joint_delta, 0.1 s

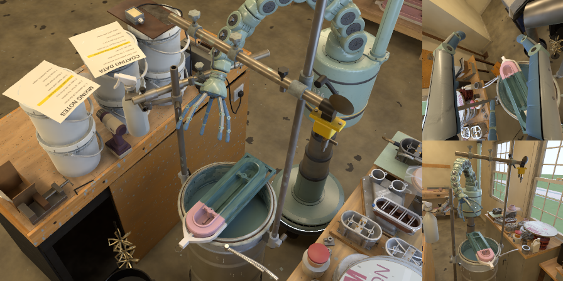R joints 38 17 -3 22 -92 -14 -104, 684 -186 346, 74 26 -62, -66 12 -74, 182, tips 0 -100 191, 88 -29 194, 59 81 192, -59 81 192, -95 -31 192. Torso joints 434. Camera 1443 519 1525, -49 -42 -76, -64 77 -2

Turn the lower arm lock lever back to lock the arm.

R511501497497492499509500t500500500i534489483m500500500r500500500l500500500
